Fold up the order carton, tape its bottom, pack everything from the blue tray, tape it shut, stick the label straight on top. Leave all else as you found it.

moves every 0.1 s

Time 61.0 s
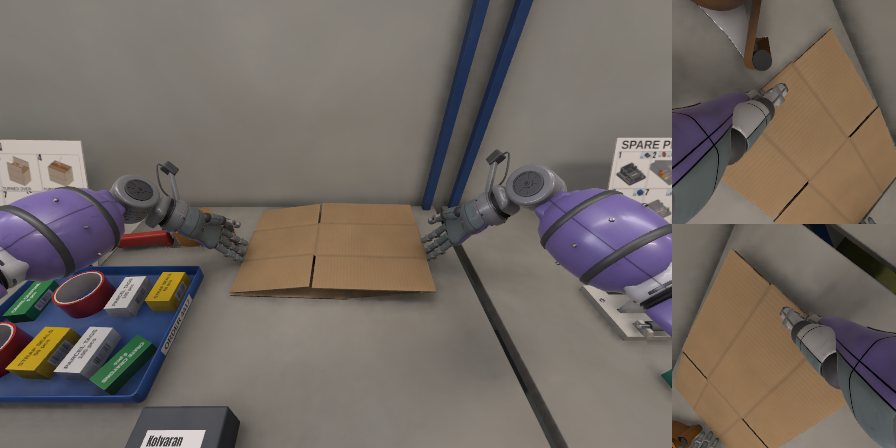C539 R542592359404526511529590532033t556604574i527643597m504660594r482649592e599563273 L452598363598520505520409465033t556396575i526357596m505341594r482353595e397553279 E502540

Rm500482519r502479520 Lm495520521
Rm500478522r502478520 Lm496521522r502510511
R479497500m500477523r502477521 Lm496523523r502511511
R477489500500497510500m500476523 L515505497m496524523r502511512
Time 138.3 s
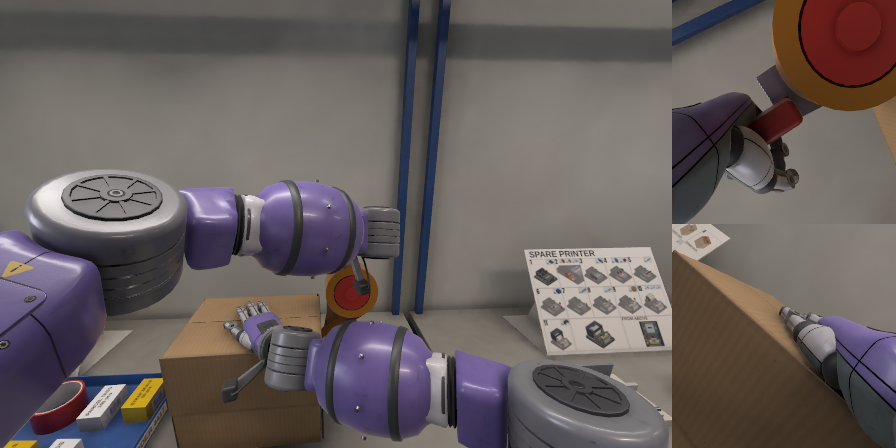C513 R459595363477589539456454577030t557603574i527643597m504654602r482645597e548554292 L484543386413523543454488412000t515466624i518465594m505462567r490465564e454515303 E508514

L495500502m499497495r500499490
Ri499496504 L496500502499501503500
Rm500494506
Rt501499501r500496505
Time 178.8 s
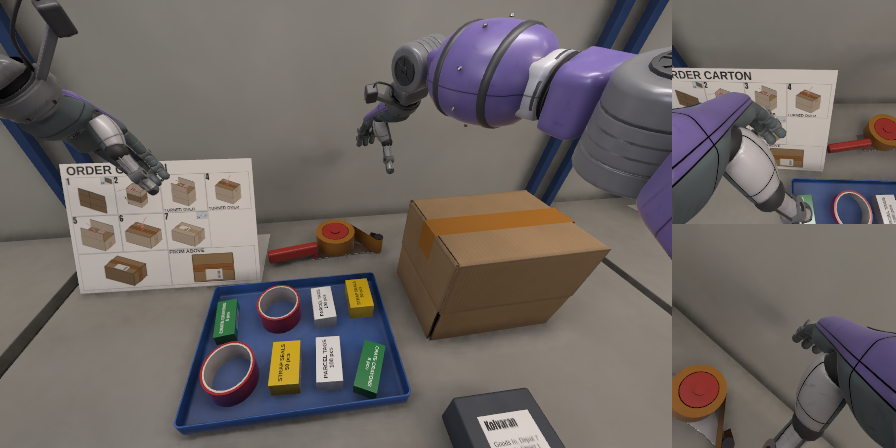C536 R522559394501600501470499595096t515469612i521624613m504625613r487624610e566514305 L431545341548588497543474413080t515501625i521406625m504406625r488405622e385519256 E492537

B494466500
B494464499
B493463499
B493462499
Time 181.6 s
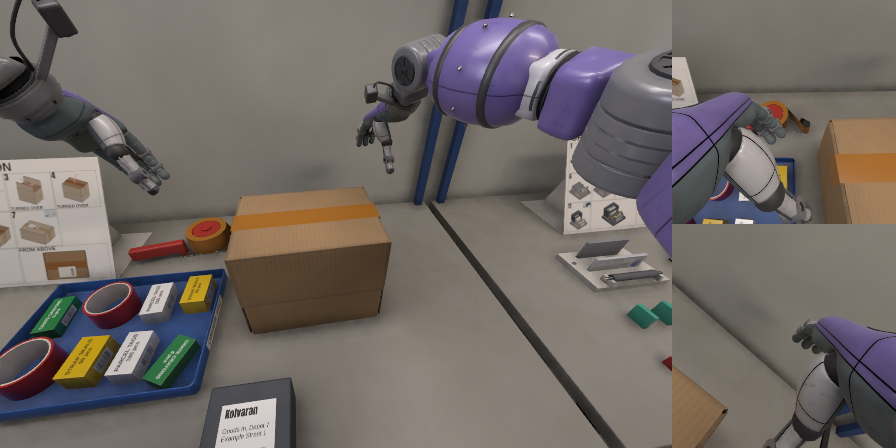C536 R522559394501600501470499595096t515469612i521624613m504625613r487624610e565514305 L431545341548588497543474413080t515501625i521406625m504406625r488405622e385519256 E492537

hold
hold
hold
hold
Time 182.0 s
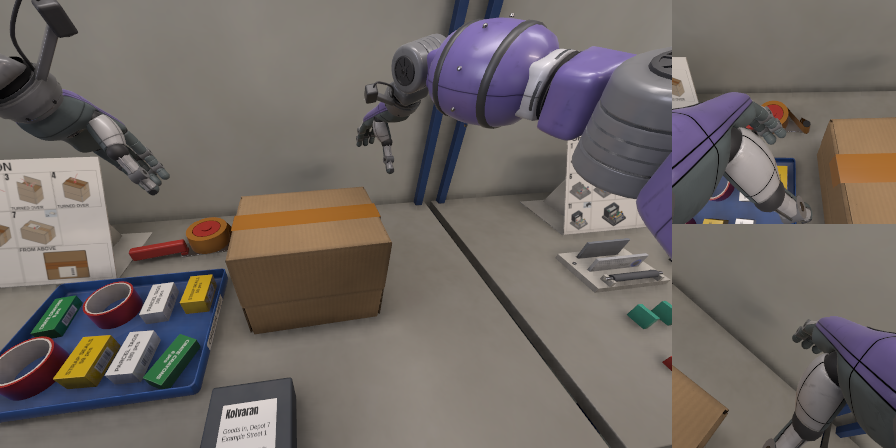C536 R522559394501600501470499595096t515469612i521624613m504625613r487624610e565514305 L431545341548588497543474413080t515501625i521406625m504406625r488405622e385519256 E492537

hold
Lt502499500i500498500
Lt526484501i501488497m500493501r500498500
Lt551458490i502474491m500480499r499488498
Lt553433472i504466483m500458489r497472493
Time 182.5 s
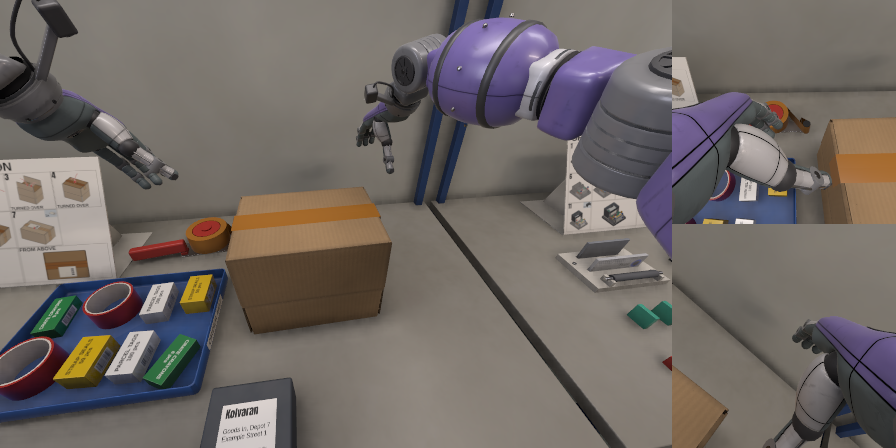C536 R522559394501600501470499595096t515469612i521624613m504625613r487624610e565514305 L431545341548588497543474413071t557474621i523386619m504390625r487397621e385519256 E492537

Lt524422456i504470481m500453479r495458480
Lt489435459i503482486m500470483r496470484
Lt478463477i502491492
Lt487487492i501493492m500494494r499492492
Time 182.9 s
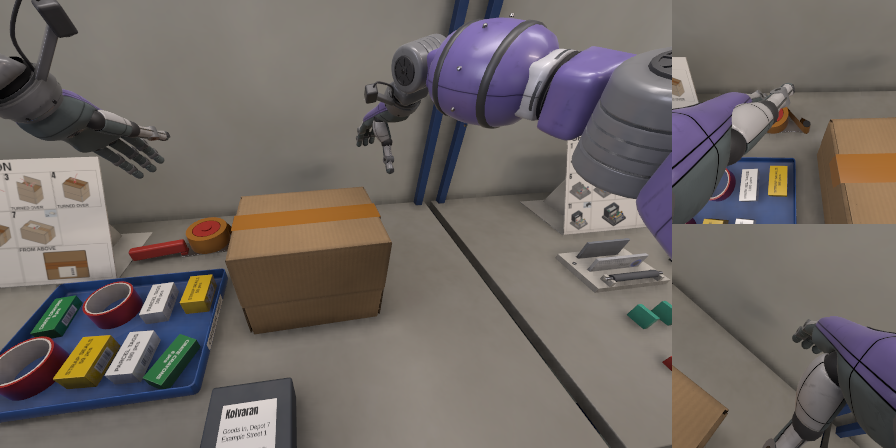C536 R522559394501600501470499595096t515469612i521624613m504625613r487624610e565514305 L431545341548588497543474413028t560399576i526361602m504351606r483361603e385519256 E492537

Lt493496499
Rt502502501i500500499
Rt527519508i501505497m500503500r500501500 Lt497499500
Rt555549503i503512492m500513498r499504499 Lt499499499
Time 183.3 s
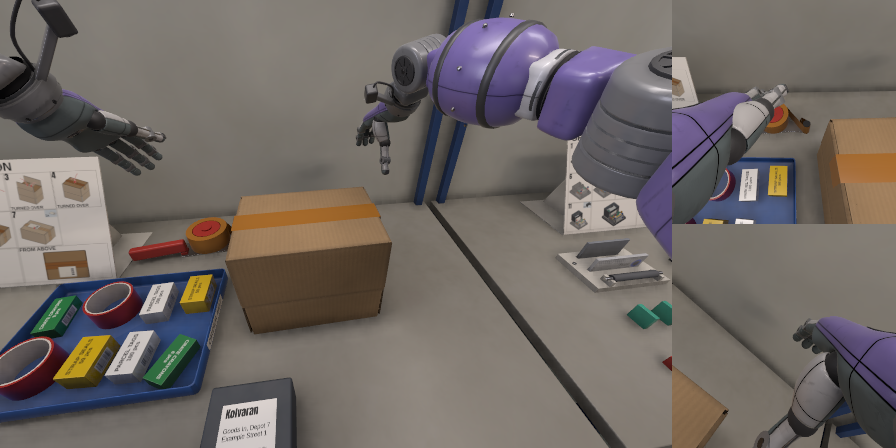C536 R522559394501600501470499595096t533480618i522627610m504627613r487625609e565514305 L431545341548588497543474413030t555397575i527357596m504347602r482356598e385519256 E492537

Rt561578486i505516488m501520495r497513494
Rt533594465i504513489m501522490r496514492
Rt488587459i503508492r496513490
Rt472555473
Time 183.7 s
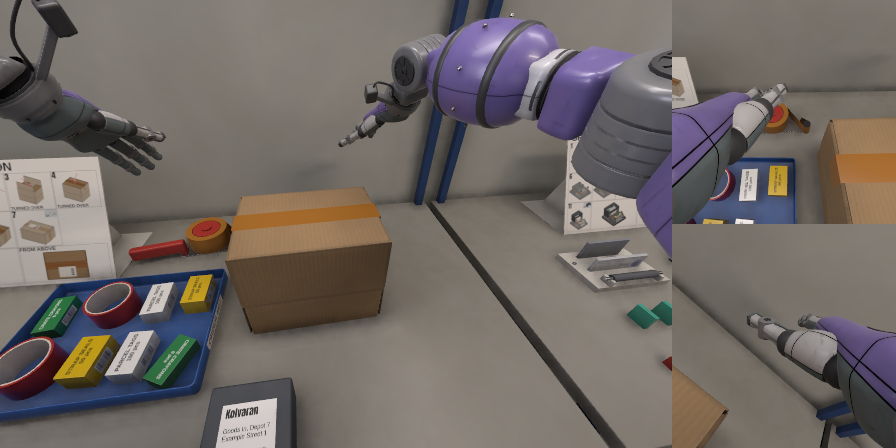C536 R522559394501600501470499595044t574589581i526643597m504652603r483642600e565514305 L431545341548588497543474413029t556396575i527357596m504347602r482356598e385519256 E492537

Rt476525488m500502498r499504496 Lt501500500
Rr500501500
R501503497499501504500t495503499r500501500 L500507500502500497500t501500500
R504511489497503514500 L498525499506499488500t499500500
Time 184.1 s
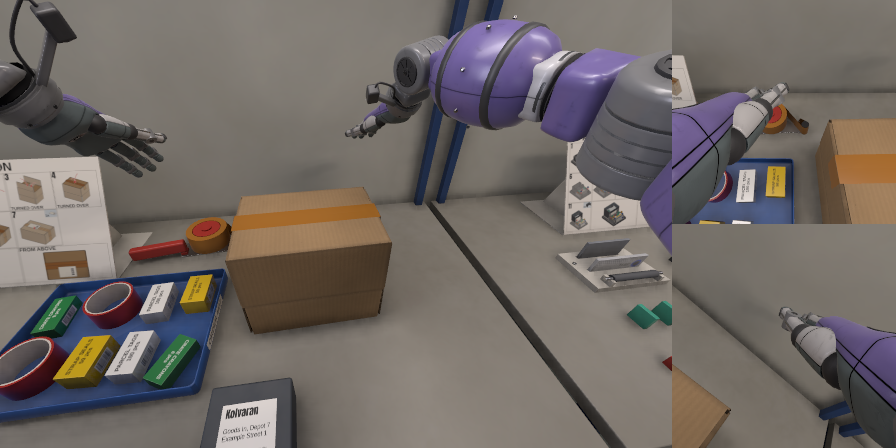C536 R522560393496600500471499596030t556603574i527644596m504653602r482645598e567515305 L431547341551586499542474413030t557397575i527357596m504347602r482356598e385520255 E492537

R507518482494505522500t498500501 L497540498510498481500t499500500
R508520479493505525500t499500500 L497546498512498478500t499500500
R507519479494505526500 L498545498512498478500
R507522479493505527500e538525483 L499547497511498478500
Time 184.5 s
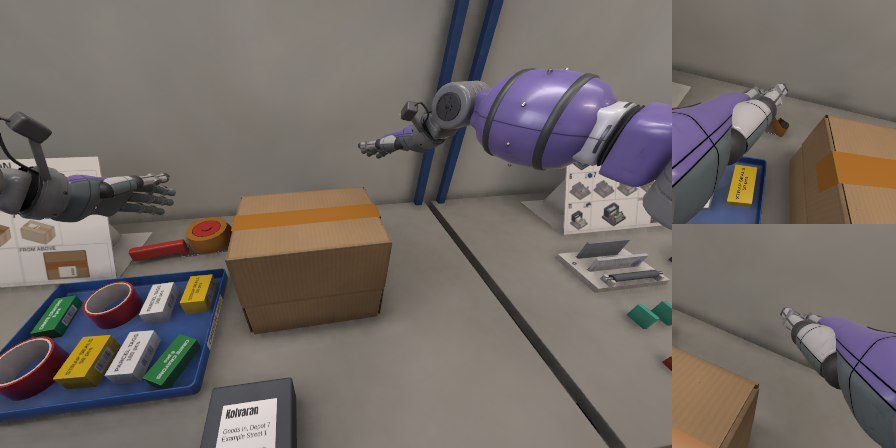C536 R523568383460591494479498598030t555604574i527644596m504654602r482645598e584523299 L431566341575565513536477410030t555396575i527357596m504347602r482356598e378533243 E492537

R506521479493505526500 L503542495511498478500
R507522478493505526500 L508539490512498477500
R506519480494505523500 L513528487511497480500
R506515482495504518500 L515518486508497485500
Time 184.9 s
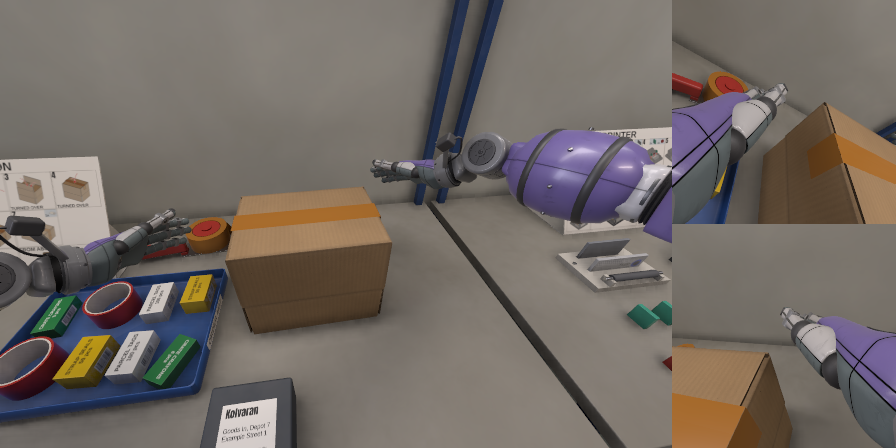C536 R525576374430571490487501599030t555604574i527644596m504654602r482645598e597535291 L436579337590536524532481407030t555396575i527357596m504347602r482356598e376543234 E492537

R504510485496503515500 L516510487506498488500
R503509486497502513500 L517507487506499489500
R503509485497502512500 L518507487505499489500
R504507482496503512500 L518507486505499489500
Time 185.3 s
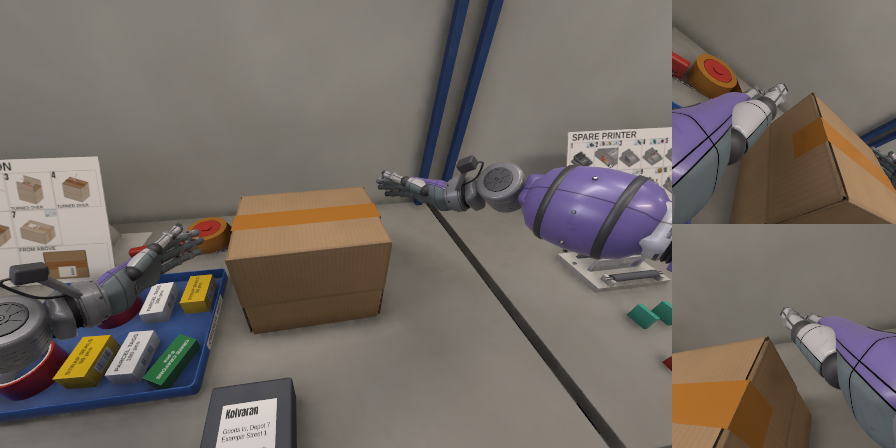C536 R526579368418556490490503599030t555604574i527644596m504654602r482645598e603542285 L444581331594519528531483406030t555396575i527357596m504347602r482356598e377552229 E492537

R503506478496503513500 L520507484506500489500
R503506478497502513500 L520506484506499489500
R504506477497502513500 L517506486505499490500
R505506471496503516500 L509503492503499494500
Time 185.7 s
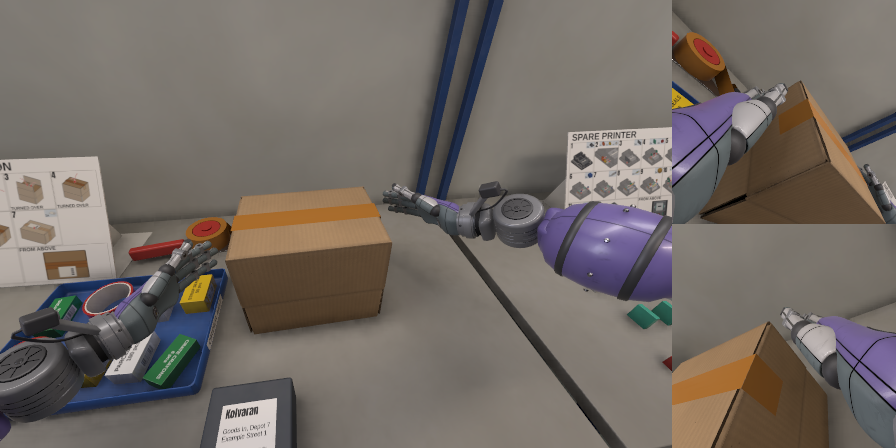C536 R527580358408538492493506600030t555604574i527644596m504654602r482645598e609548276 L451583325595503530530486406030t555396575i527357596m504347602r482356598e383569220 E492537

R505507465495504519500e516518468 L503501497
R505508465495503518500
R503506470496503516500
R503505474496502515500
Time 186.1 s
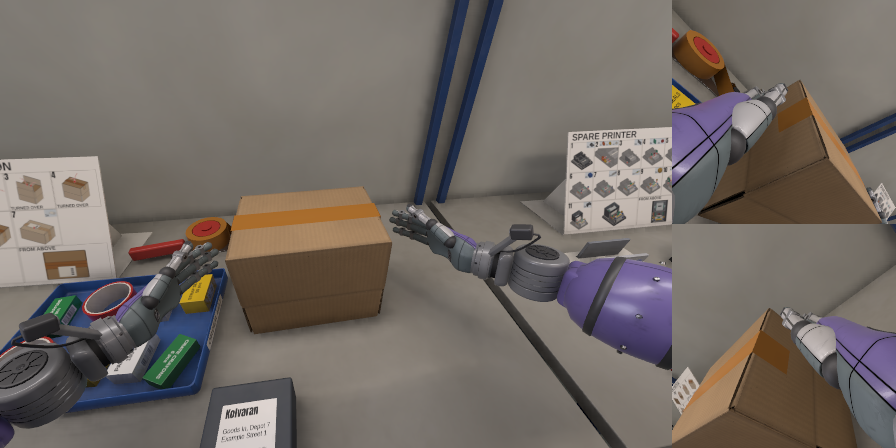C536 R528582344401514495497511599030t555604574i527644596m504654602r482645598e615556262 L451583325595502530530486406030t555396575i527357596m504347602r482356598e384571219 E492537

R503506476496502513500
R503505481497502510500
hold
R500501498
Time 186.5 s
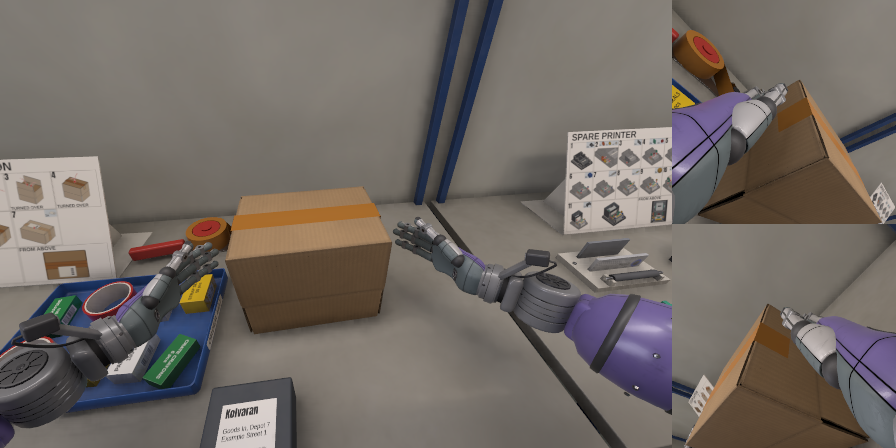C536 R529583338400502497498514599030t555604574i527644596m504654602r482645598e615565253 L451583325595502530530486406030t555396575i527357596m504347602r482356598e384571219 E492537

hold
hold
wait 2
Le505507497
Le508512495
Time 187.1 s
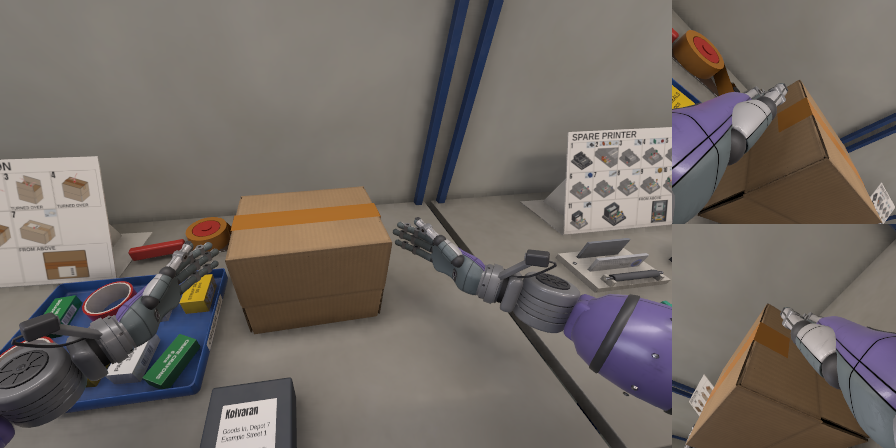C536 R529583338400502497497514599030t555604574i527644596m504654602r482645598e615565253 L452583325595502530530487406030t555396575i527357596m504347602r482356598e385572219 E492537

Le509513495
Le509514495
Le512518495
Le517522494
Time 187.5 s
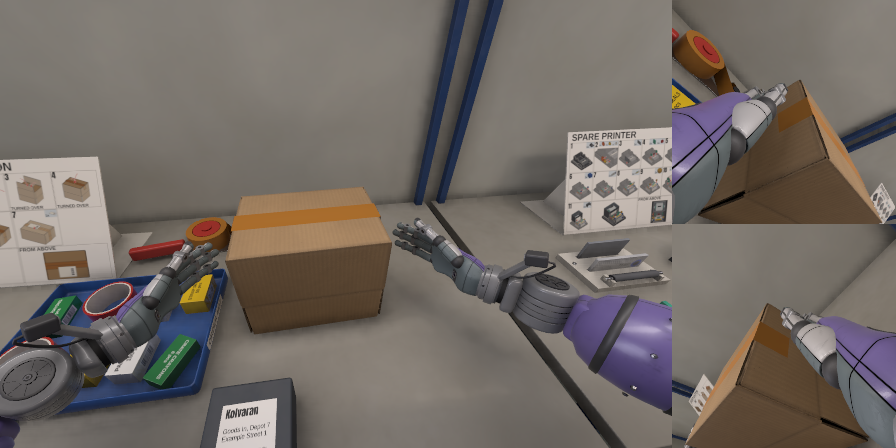C536 R529583338400502497497514599030t555604574i527644596m504654602r482645598e615565253 L452583325595502530530486406030t555396575i527357596m504347602r482356598e390579217 E492537

Le522525494
Le528529494
Le529529496
hold
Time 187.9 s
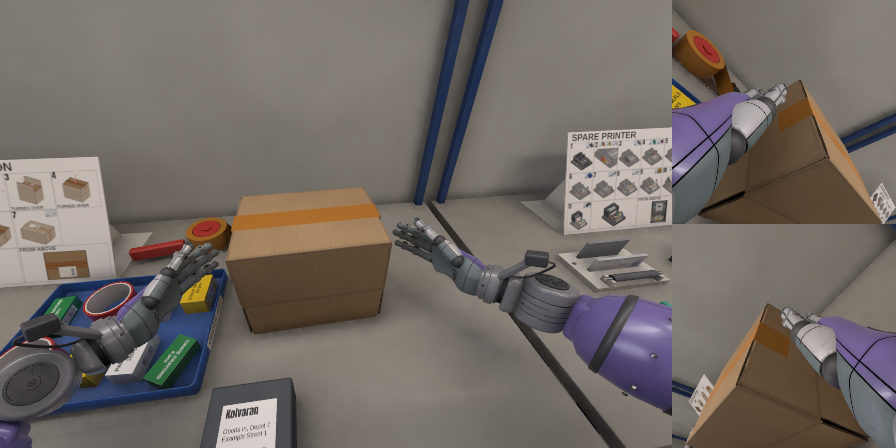C536 R529583338400502497497514599030t555604574i527644596m504654602r482645598e615565253 L451583325595502530530486406030t555396575i527357596m504347602r482356598e400590214 E492537

L500500500
hold
hold
hold
Re498505497
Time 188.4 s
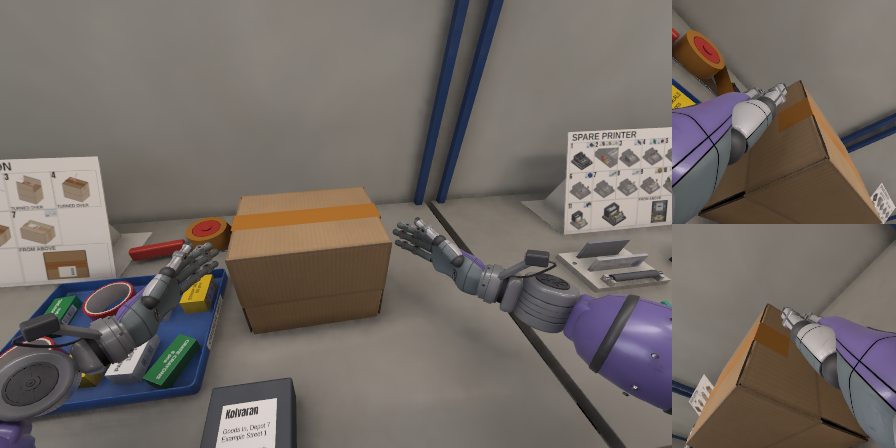C536 R529583338400502497497514599030t555604574i527644596m504654602r482645598e615565253 L451583325595502530530486406030t555396575i527357596m504347602r482356598e401591214 E492537

Re496512494
Re494516493
R500500500e492517492
Re491518492 L500500500
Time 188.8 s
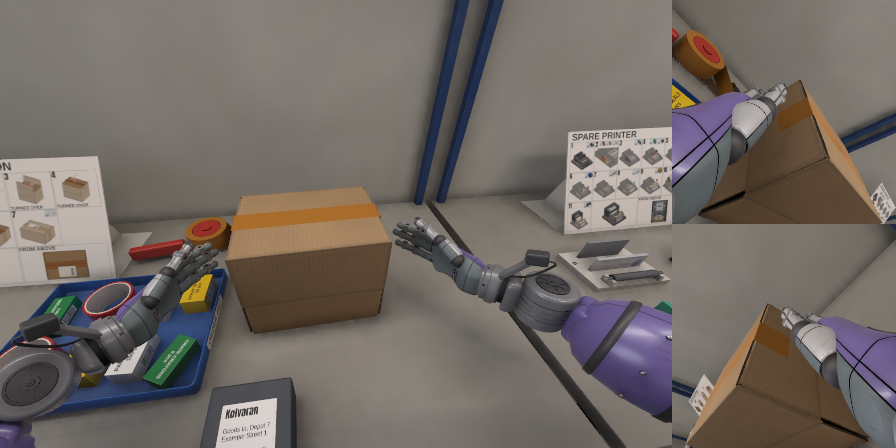C536 R529583338400502497497514599030t555604574i527644596m504654602r482645598e612571250 L451583325595502530530486406030t555396575i527357596m504347602r482356598e401591214 E492537

Re489521492
Re486523491
Re483525491
Re480527491
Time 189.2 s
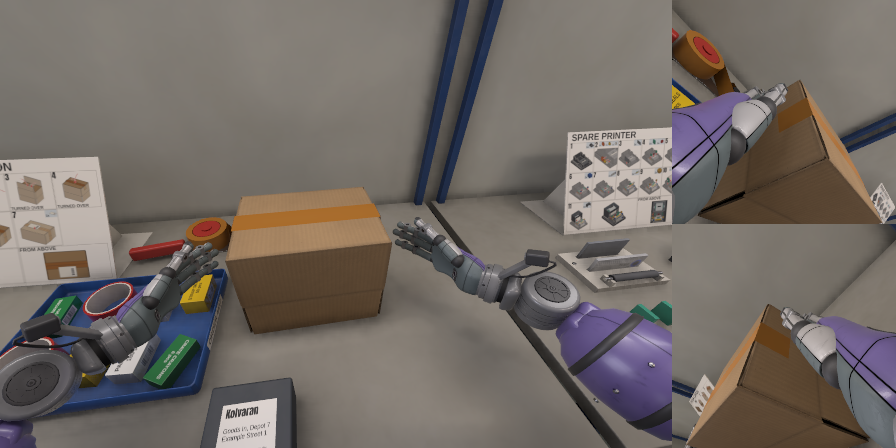C536 R529583338400502497497514599030t555604574i527644596m504654602r482645598e607581246 L451583325595502530530487406030t555396575i527357596m504347602r482356598e401591214 E492537

Re476528492
Re477523494
hold
hold
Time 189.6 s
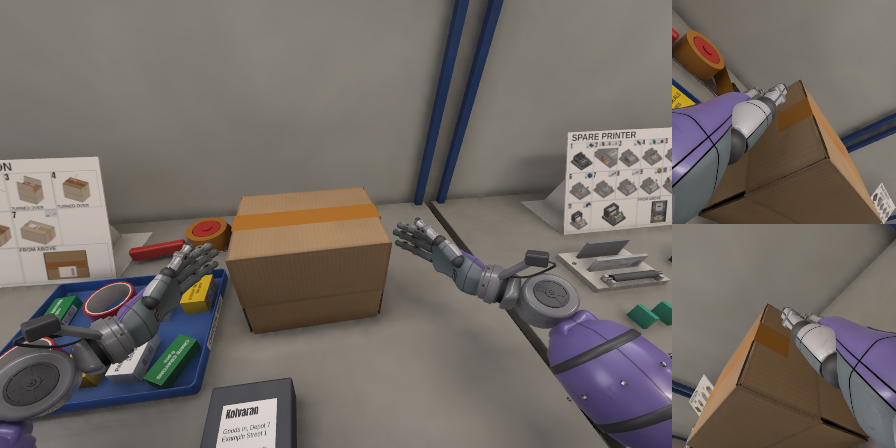C536 R529583338400502497497514599030t555604574i527644596m504654602r482645598e599590244 L451583325595502530530486406030t555396575i527357596m504347602r482356598e401591214 E492537

hold
R489500498500499500500 L513500500
R479500496 L525500501500499500500e506506504
R476500496500499500500 L527499502500498500500
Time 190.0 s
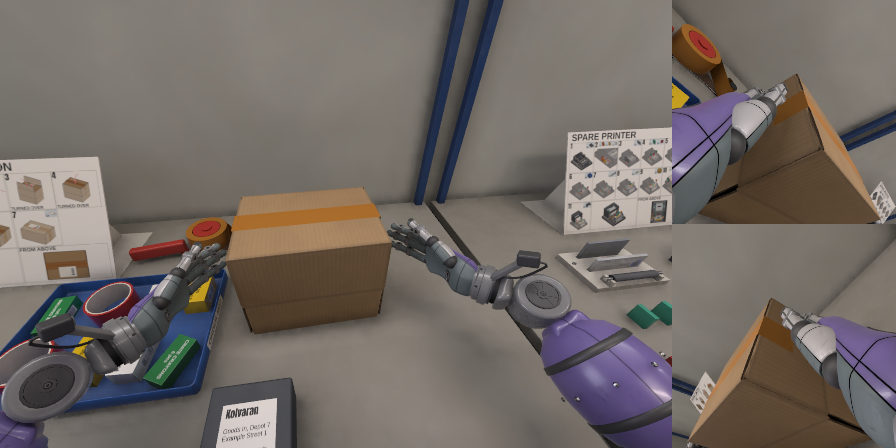C536 R525583337400502496496514599030t555604574i527644596m504654602r482645598e598590245 L457583325595502531531486406030t555396575i527357596m504347602r482356598e403592215 E492537

R480500497500499500500 L522499502
R483499497 L518499502
R487500497 L514500502
R492500498 L508500501
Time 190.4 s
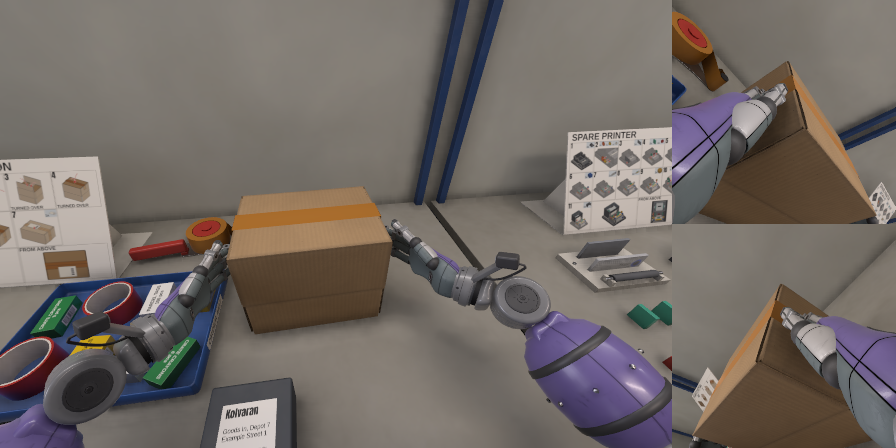C536 R518583336400502496496514599031t555604574i527644596m505656599r482645597e597591246 L464583326595502533533486406031t555396575i527357596m504345599r482355597e407596217 E492537

Li500499500
Ri500499501r500499501 Li500499500m501503504
R497500499500498501500i500498502m500496505 L502500500500501499500i500501502m501504505
Rm500495506 Lm501505506
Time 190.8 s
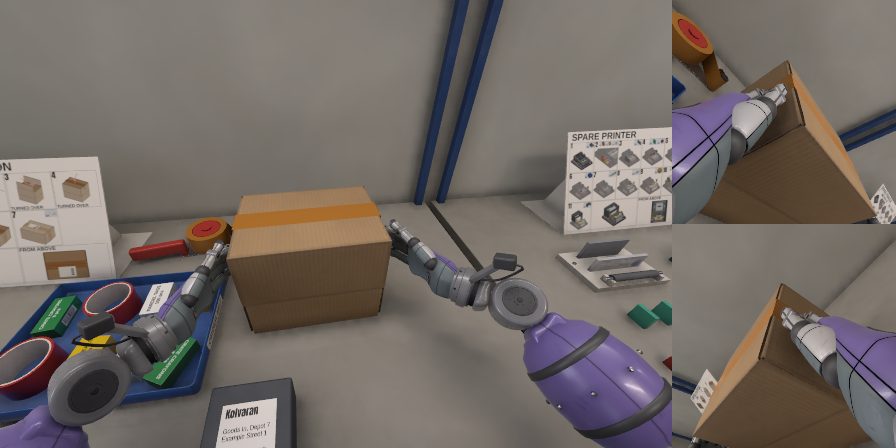C536 R517583336400502497497514599032t555604574i527644596m504657598r482646596e597591246 L465583326594502534534487407032t555396575i527355595m504344598r482354596e408597217 E492537

R498500499r500498502 Li500501501r500502502
R498498499499498500500i500498502m500494507 L503498500m501506506
R497488499496498499500m500494507 L503487500497502499500i500501501m501506507r500502503
R497475500493498499500m500493508r501499502 L503475501492503498500r501502503
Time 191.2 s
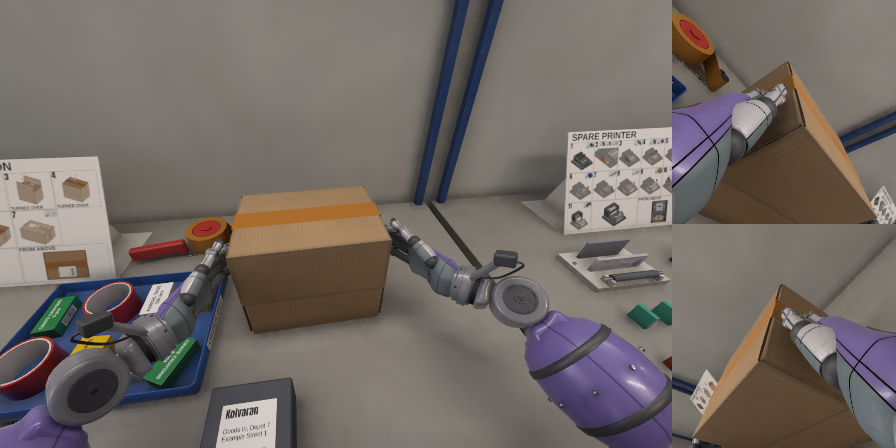C536 R517581336400503497497516599031t555604574i527643596m504656599r482645597e599589247 L465581326594502534534485407031t555396575i527356596m504345599r482355597e409597217 E492537

R496466502487498498500i500498502 L503466504486503497500i500502502
R495464503481497497500i500498503m500492508 L501463506482503496500m501507508
R494466505478498497500r501498502 L500465507480503495500
R494471505478499497500m501492509r501497503 L501471507479503495500m500507508
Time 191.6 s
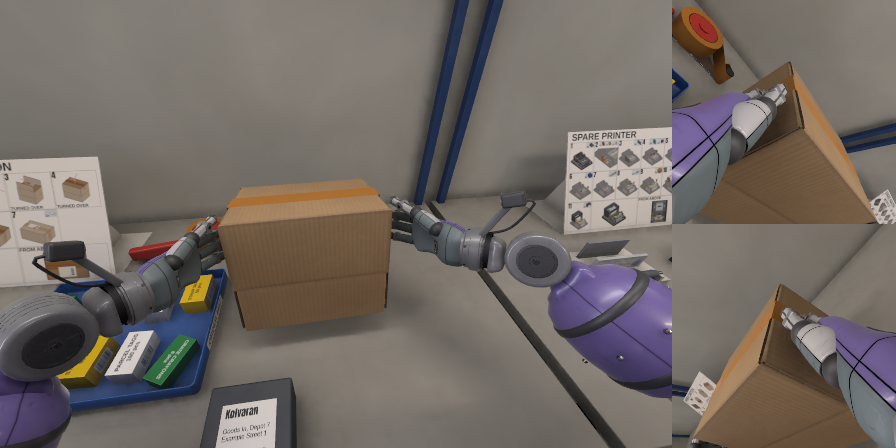C536 R517567338400506496499539592030t555604574i526643598m504655600r482645598e607575258 L464567329594506533533461414031t555396575i527357597m504345600r483355597e406594230 E492537

R494475505478499497500i500499501r501498502 L501475508478504495500m500508508
R494479506478498497500r501499500 L500479509478504495500m500508508
R493483507478498497500m500492509 L500483510479504495500m501508509r500502502
R492487508477499498500 L500487511478504494500
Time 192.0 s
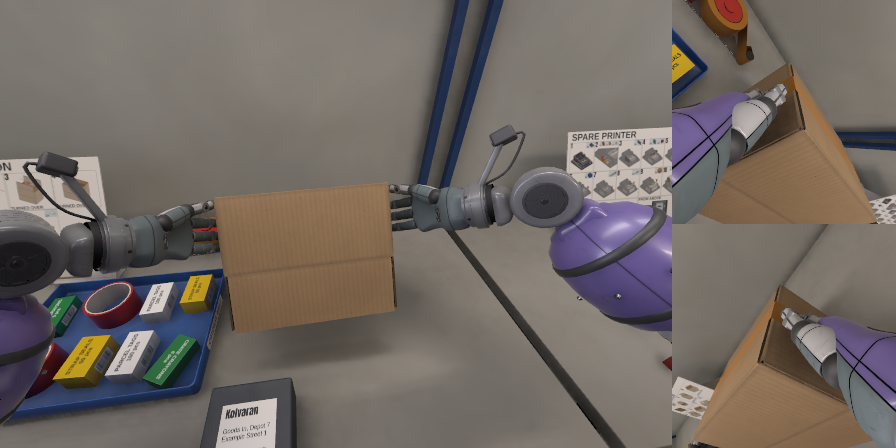C536 R515558342401511495504567574030t555604574i527643598m504655601r483644598e605567270 L462559333595511529529433431030t555396575i527357597m504346601r482355598e402584247 E492537

R492492509477499498500i501500500m500491509r500501500 L499492512478504494500
R493496509478499498500m500492509 L500496513479504494500
R493500510478499499500m501491509 L500500514479504495500i499500500
R492504511478499499500 L500503514479504494500i500499500m500508508
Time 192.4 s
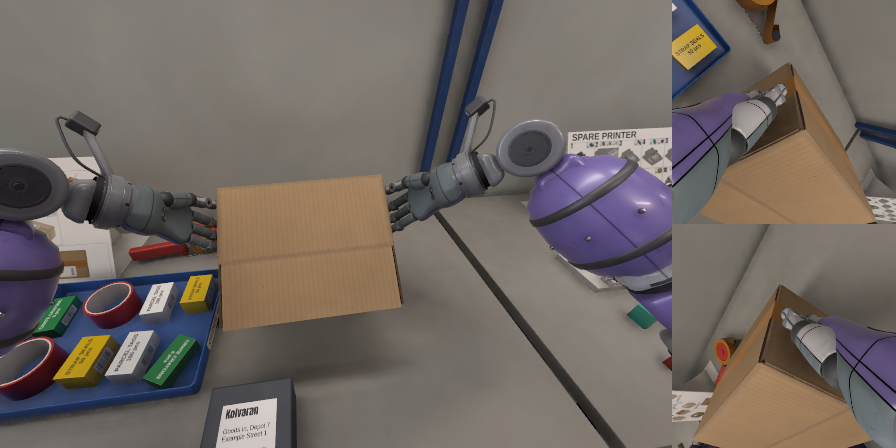C536 R514557346401514493509587548030t555604574i527643597m504655600r483645597e599562282 L461557338596515523524413457030t555396575i527357597m505346601r482356598e402575260 E492537

R492508512478499499500 L500508515479503494500
R492512513478499499500i499500500m500490510r499501499 L500513516479502494500
R493517514478500500500 L501517517479502494500m500509509r500501501
R493522515477500500500m500490511 L501522518478502494500
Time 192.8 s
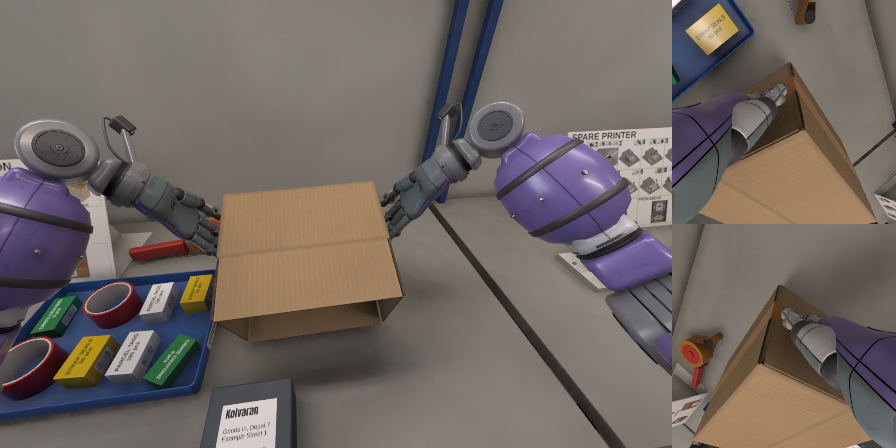C536 R513563352402516490514597518030t555604574i527643597m505654600r482646596e589559291 L459563345597516517518403487030t555396575i527356597m504346601r482356598e407569269 E492537

R493526515478500500500m500489511r500501499 L501526517479502494500
R493528514481500500500 L501528516482501494500
R494526510486500501500 L502525511487501495500
R495521505492500502500m499489511 L504520506493500496500m500509510
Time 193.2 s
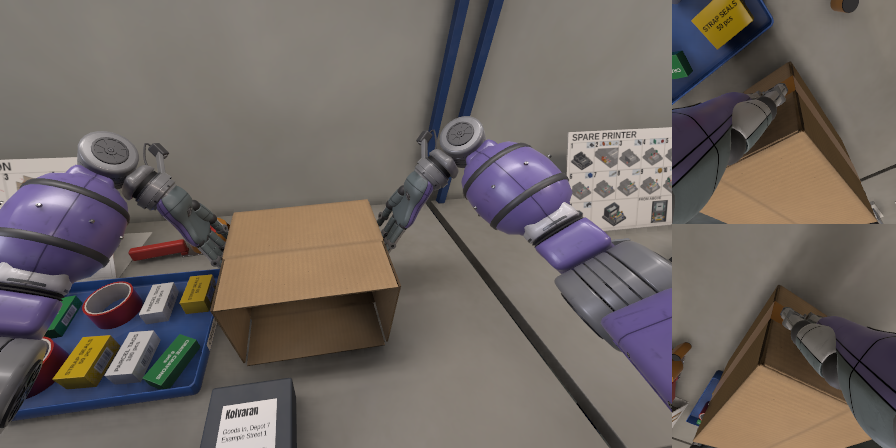C536 R512574358402516486518598491030t555604574i526643597m505654601r482647596e579558297 L458574351598516511515402513030t555396575i527356597m504346601r482356598e413564277 E492537

R496511501 L504511502r500500501
R496503499499500503500 L504504500500500497500
Rm499489512 L504501500m501509509r501500500
R495499499 Lr500499498
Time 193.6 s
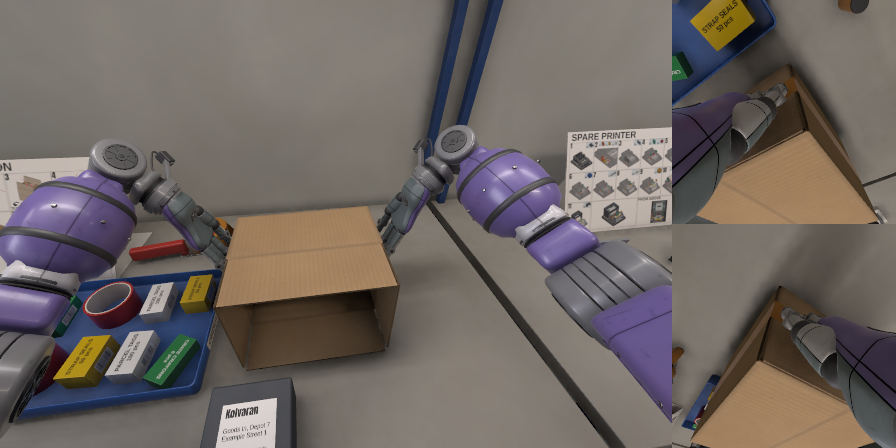C536 R512578359403517485518598489030t555604574i526643597m504654601r482647596e577559298 L458577352598517511515402516030t555396575i527356597m504348603r483356599e414564278 E492537

R497499499m499488512 L503500500
R506499500 L494500498m500507507r499498498
R515499499503500504500 L485500495504500496500m500506506r499498497
R516499491513500505500m500491508 L486499487514500498500r500497497
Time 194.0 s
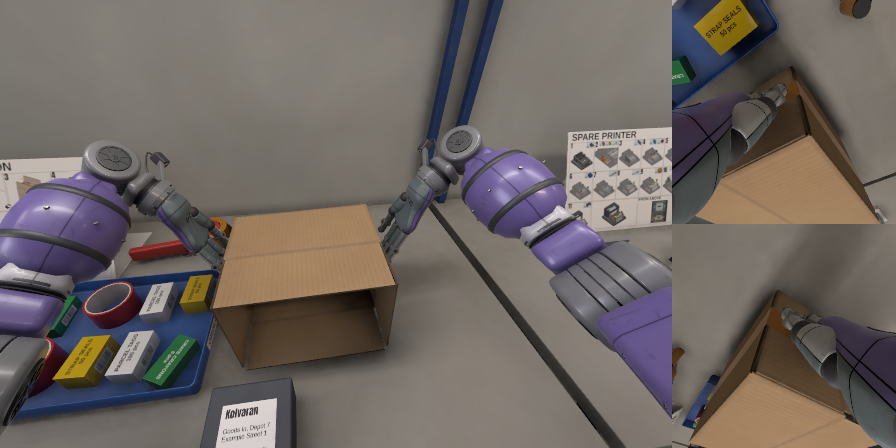C536 R515577358402516485517598490026t555604574i526643597m504645610r482647596e579559297 L455577351598516511514402514027t555396575i527356597m505352608r482356599e412565276 E492537

R514497481523500505500m501500500 L491497478524500501500m500500499
R511495474529500505500m501508493 L496495471530500503500m500494494
R510496471532500505500m500509491 L499496469533500504500m500493493
R506504473533500505500m500507492 L502504472533500504500
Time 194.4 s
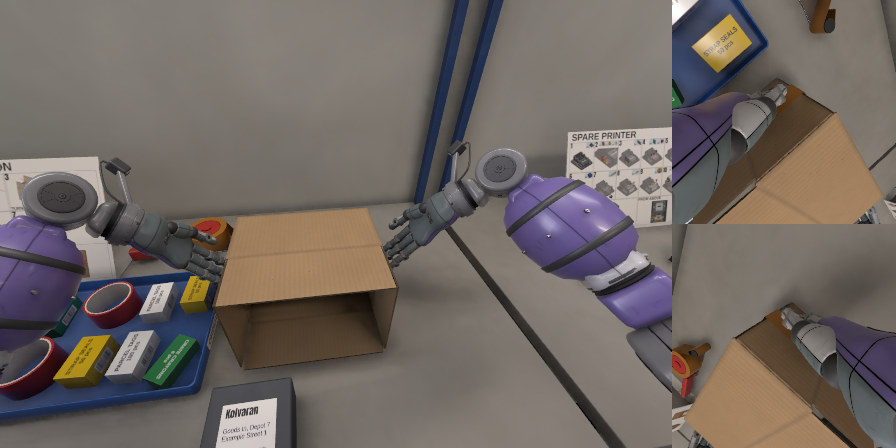C536 R520576349401514492511595530028t555604574i526643597m504650606r482647596e597567280 L452576340597514517519405473029t555396575i527356597m504348604r483354597e402578257 E492537

R504512475533500505500e533511451 L503512475533501503500
R503518476533499505500 L503518476533501504500r500501500
R502520476533499505500 L504521477533500504500
R502521477533500506500 L504522478533500504500r500501500
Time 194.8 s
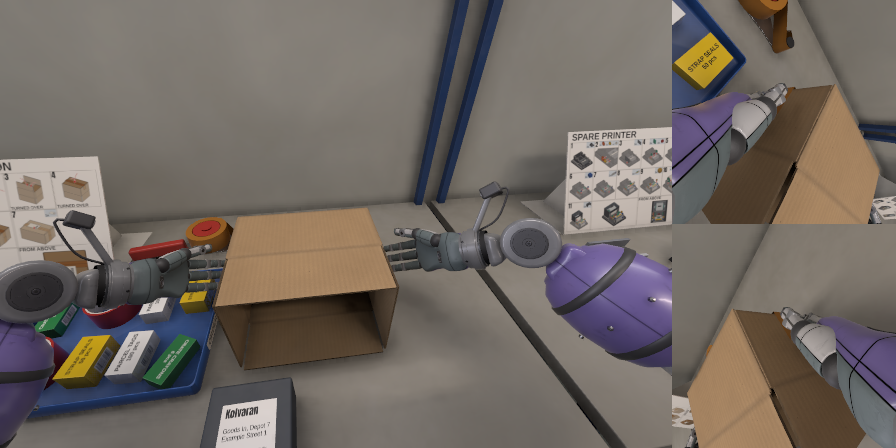C536 R521582339401511497505569572029t555604574i526643597m504653602r482647596e609572260 L454582330597510523523431431030t555396575i527356597m505347602r483355597e402590233 E492537

R501523478532500506500 L505523479533500504500
R498523481530500505500 L506523482531500503500
R495523486528500504500 L508523487528500503500
R493521490523501503500 L511521492523500503500
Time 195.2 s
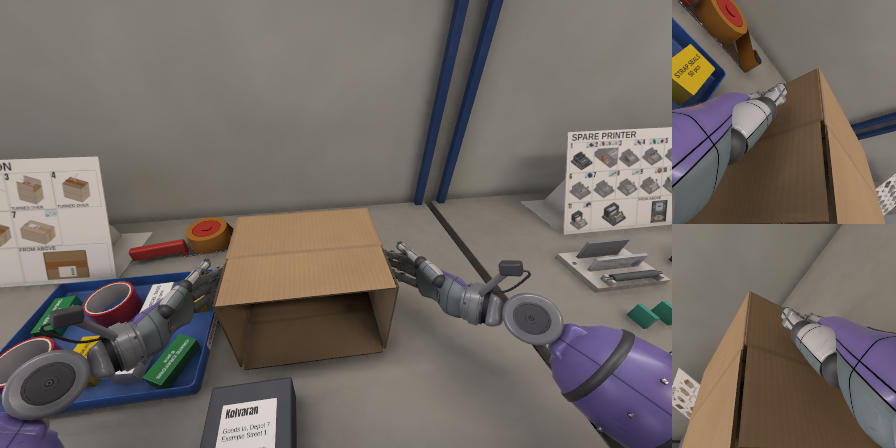C536 R520591331400505500501530595029t555604574i526643597m504653602r482647596e605584242 L456592322596504526526470408030t555396575i527356597m505347602r483356597e412599214 E492537

R490517492518501503500 L513516496517500502500
R486509495510500502500 L515509499510500501500
R485504497 L514504501
R490500499 L510500501
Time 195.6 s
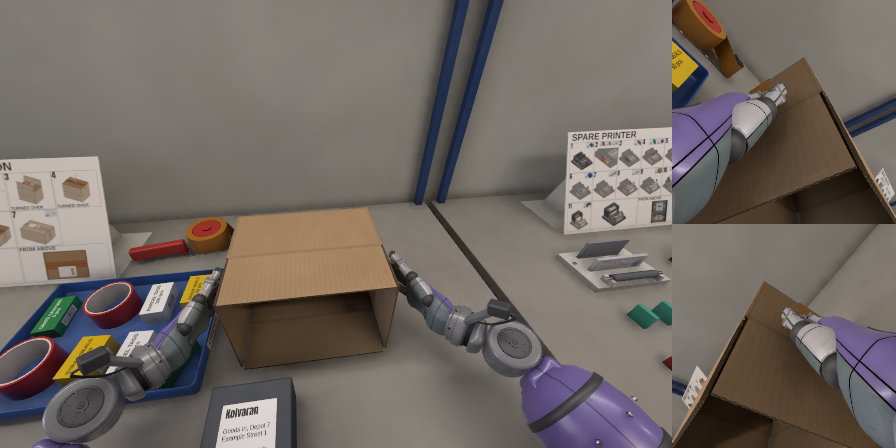C536 R516596329400502502502514599031t555604574i526643597m505655599r482647596e595594236 L462596322596502527527487405031t555396575i527356597m505345600r483356597e421603211 E492537

Rm500499502 Li500503503r500499500
Ri500499501m500497504 Li500503503m500503504r500499500
R498500499500498500500m500497504 Li500502502m500504505r500501502
Rm499496505 Li500500499r500501501
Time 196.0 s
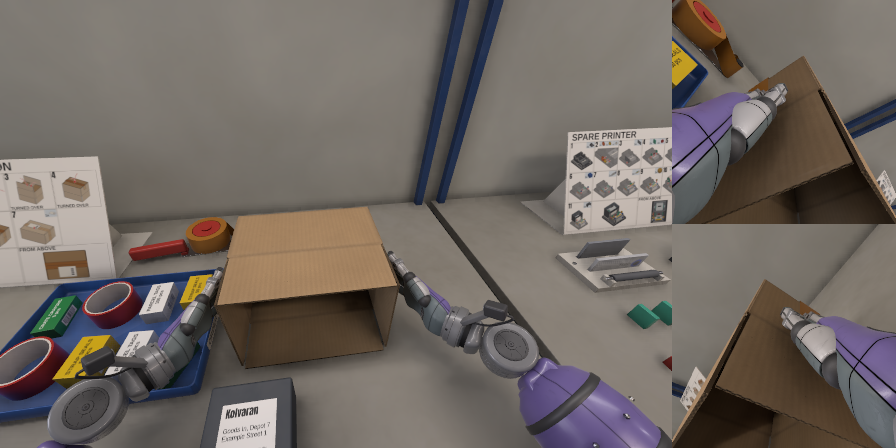C536 R515596329400502503503513599032t555604574i526644596m505656598r482647595e595594236 L462596322596502528528487405031t555396575i527356597m505344599r483354596e421603211 E492537

Rm499495506
R497498499499498500500i501498502 L502498500499502500500
R497488500496498499500m500494507 L502488501496502500500i500500501m500504505
R497477501492498499500i501498502m500494508 L502476502493502499500m500505505r500501501
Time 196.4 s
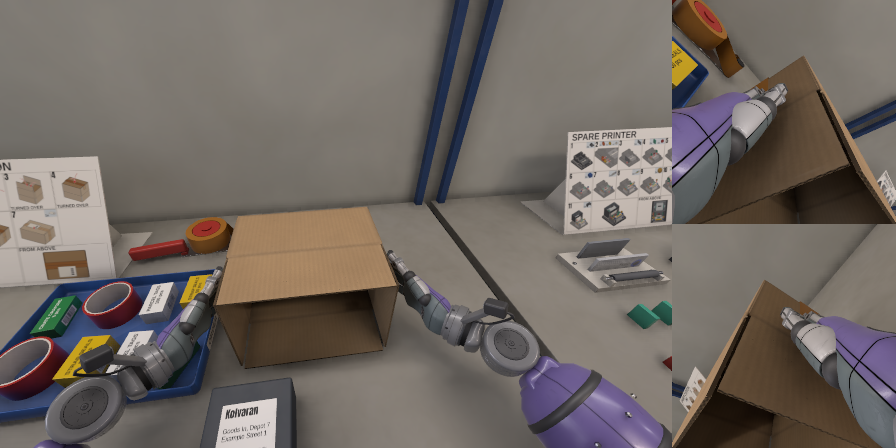C536 R515594329400502503503516599031t555604574i526644596m504656599r482647595e598592238 L462594322596503528528484405032t555396575i527356596m504344599r482354596e419603211 E492537

R497470503488498499500i501498502m500493508e531464528 L503469504488503498500m500506507
R496469504483498498500i501498502m500494507e520471527 L503469506483503497500i500501501r500502502
R495471506480498497500i501498503m500495506e508482525 L502471508480502497500i500502501m501507508
R495472508478498497500i500499502m501494507e503486528 L502473509478502496500
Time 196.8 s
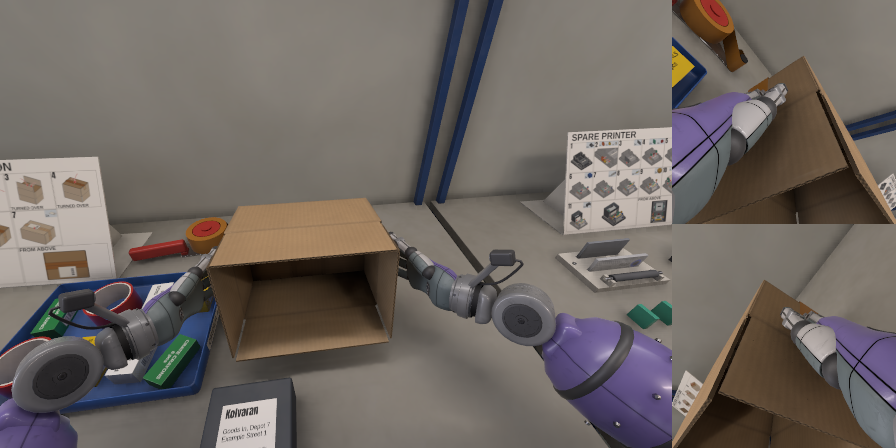C536 R515582331400506502504538593031t555604574i527643596m504656599r482647595e607580248 L462582324596506527527462411031t555396575i526356596m503344599r482355597e411598220 E492537

R496476510478498498500 L501477510478502496500m501508508
R496479511478498498500 L501479512478502496500m501508508r500502502
R495482512478498498500m501493508 L501482513479502496500i501500500m501508509
R495485513478498498500 L501485514478502496500i500500501r501502502
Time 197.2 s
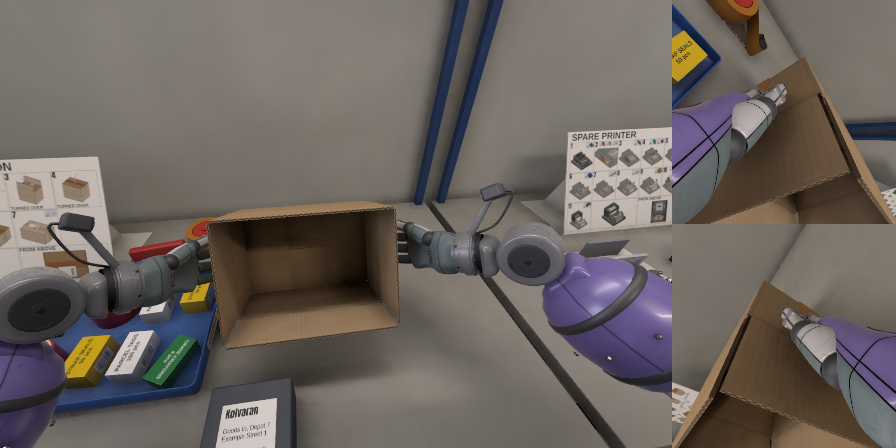C536 R514574336401510500506565576031t555604574i527644597m504656599r482647595e606575261 L461574329596510525525435428030t555396575i527357597m504345600r482356598e405592236 E492537

R495489514478498499500m500492509 L501489515478502496500m502508509r501501502
R494493515478498499500 L501492517478502496500i500500501
R494496517477498498500m501491509 L501495518478502495500m502509509
R494498517477498498500 L501497518478502495500i500500499
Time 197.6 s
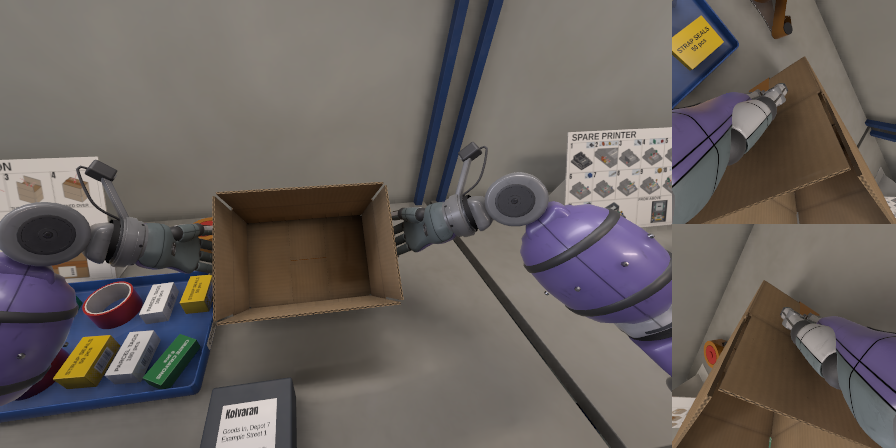C536 R513571343401514496510586551031t555604574i527644597m504656599r482647595e600570275 L460571336597514521522414454031t555396575i527356597m504345600r483355598e404583252 E492537

R494501517477499499500i500499501m501489510 L501501518478501495500m501509510
R494505518477499500500m500489511 L501505519478501495500i500500499m501509510r500501501
R494510518478499500500i500499501 L501510519479501495500m501510510
R493513519478499499500m500491510 L501513520478501495500i500500501r499501501
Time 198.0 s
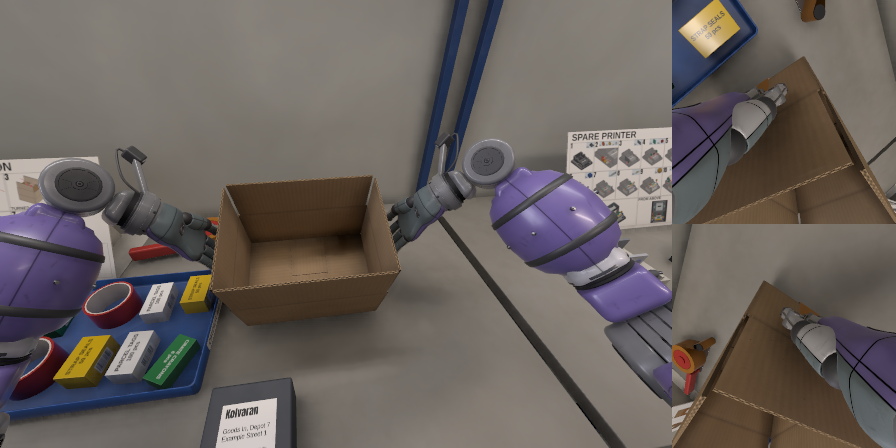C536 R513573351402515491513597520030t555604574i527643597m505654600r482647595e590567287 L459573344598516516518403484030t555396575i527357596m505345601r483356598e408575265 E492537

R493517518478499499500 L501516520479500495500m501510510
R494520518478500500500m500489511 L501520519480500495500
R494520513484500500500i499499501m500489512 L502520514485500495500m501510511r499500500
R495518507491500501500m500488512 L503518508491499496500
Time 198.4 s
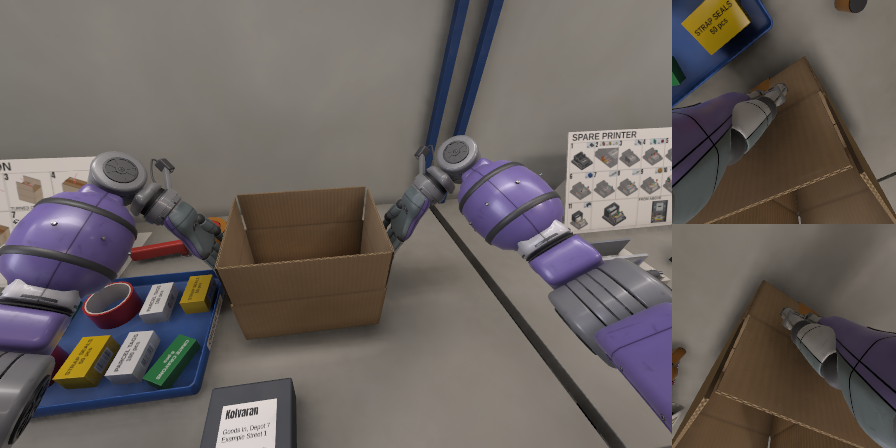C536 R512581358402516486517598492030t555604574i527643597m505655600r482647595e578563296 L458581351598516511515402512031t555396575i527356597m505345600r483355598e414568275 E492537

R496512502m500488512 L503512503496499497500i500499499m500511511
Rm500487513 L503504501i499500500m500511511
R496500500499501503500 Li500501500
R496500500 Li500501500m500511511
